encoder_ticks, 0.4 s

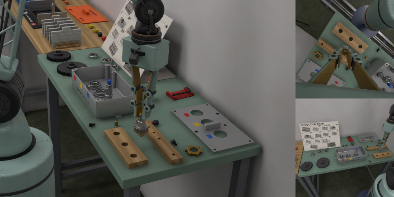R joints 108 8 137 -1 35 -48, -108 -415 133, -1 1 -100, 86 51 0, 19. Torso joints 26. Base. Camera -1310 152 869, 80 -39 -46, -41 -91 5
3276,2136,3611,2038,2447,1500,19,26,0,0,2048

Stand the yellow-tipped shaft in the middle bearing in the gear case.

3147,2083,3607,2048,2501,1627,0,26,0,0,2048
